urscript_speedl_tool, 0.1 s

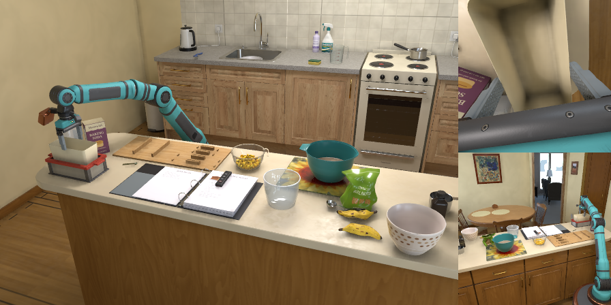R -748 789 1781, 0 100 0, -40 0 -92, 99. Base. Camera 1851, -2 44 90, 100 4 0

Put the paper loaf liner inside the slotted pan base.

speedl(in_tool([0.002, -0.007, 0.136, 0.00, 0.00, 0.00]), a=5)
rq_move(29)
set_base([0.000, 0.000, 0.00])
